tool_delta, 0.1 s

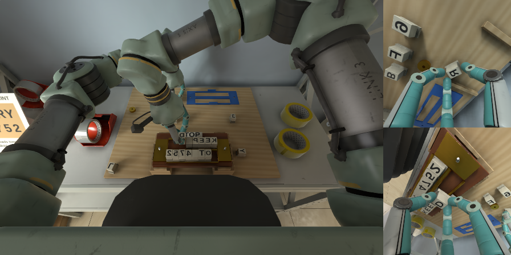R -36 402 270, 26 97 -2, -15 6 99, 18, tips 0 -32 146, 8 6 147, -7 5 147. L -75 489 511, 0 100 -1, -86 0 52, 29, tips 0 40 148, 12 -6 147, -12 -7 147. Base. Head 0 54. Camera 1423, 0 81 58, 100 0 0

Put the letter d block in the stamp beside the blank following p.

R503501519500500500485t500507498i496494497m504497498 L500500501500500500501t500501500i500500500m500500500 B500500500
